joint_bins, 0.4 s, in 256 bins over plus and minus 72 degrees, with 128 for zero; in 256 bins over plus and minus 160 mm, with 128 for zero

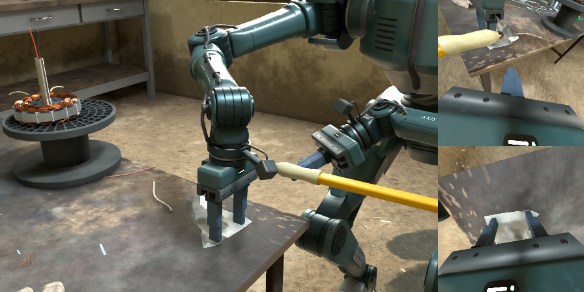R joints 76 31 -86 78 77 -84 -43, 544 -167 14, 4 -1 -100, 100 1 4, 59. L joints 65 8 -108 118 -7 -75 89, 360 -137 47, 69 -57 -44, -64 -77 -1, 0. Torso joints 124. Camera 1075 221 432, -74 -56 -38, -60 80 -2

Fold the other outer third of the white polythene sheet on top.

128 128 128 127 128 128 127 137 128 128 128 128 128 128 128 1 128
